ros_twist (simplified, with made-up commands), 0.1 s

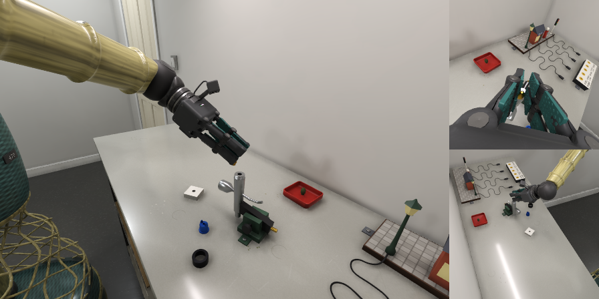R 809 -388 1040, 61 -52 -59, -65 -76 -1, 13. Camera 655 -761 1225, 30 86 -42, 95 -32 1

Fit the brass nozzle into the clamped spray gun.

twist: {linear: {x: 0.005, y: -0.023, z: -0.021}, angular: {x: 0.00, y: 0.00, z: 0.00}}
gripper: {position: 0.000}
